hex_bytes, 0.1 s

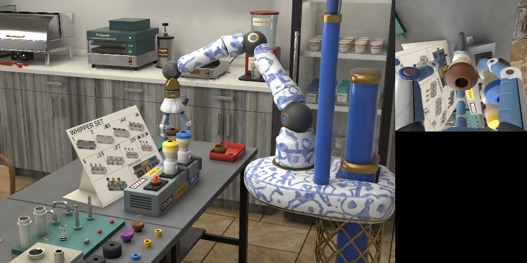R -99 636 2111, -1 100 0, 44 0 -90, 75, tips 0 -46 147, 40 23 147, -39 22 147. Base. Camera 818, 0 28 96, 100 0 0

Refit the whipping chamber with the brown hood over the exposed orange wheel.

8048008AE800800800784800800800800800800800800800800800800
